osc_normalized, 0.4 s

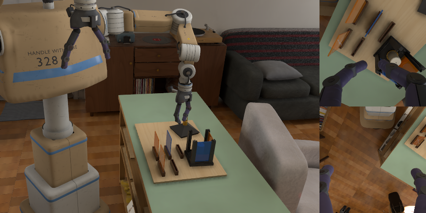R 343 -52 607, 0 -1 -100, 0 100 -1, 126, tips 0 -74 146, 0 74 147. L 336 424 231, 2 -1 -100, -12 99 -1, 18, tips 0 17 146, 0 -17 146. Base. Camera 1147 -553 939, -62 64 -46, 69 72 6

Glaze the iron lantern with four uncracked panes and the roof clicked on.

[0.000, -0.002, 0.000, 0.000, 0.000, 0.000, -1.00, 0.000, 0.000, 0.000, 0.000, 0.000, 0.000, -0.306, -0.190, -0.082, 0.011, 0.012, -0.456, 0.71, 0.000, 0.000, 0.000, 0.000, 0.000, 0.000, 0.000, 0.000, 0.000]
